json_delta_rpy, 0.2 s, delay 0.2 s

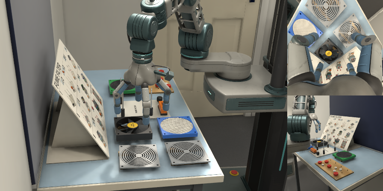R 470 369 142, -1 -1 -100, 100 7 -1, 132, tips 0 -75 157, 75 0 158, 0 75 157, -76 0 157. Base. Camera 564 1417 696, -8 -90 -44, -100 9 1

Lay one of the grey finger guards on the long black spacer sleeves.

{"arm": {"position": {"x": 4.9, "y": 25.0, "z": -29.0}, "rotation": {"roll": 0.3, "pitch": -0.1, "yaw": -1.8}}}
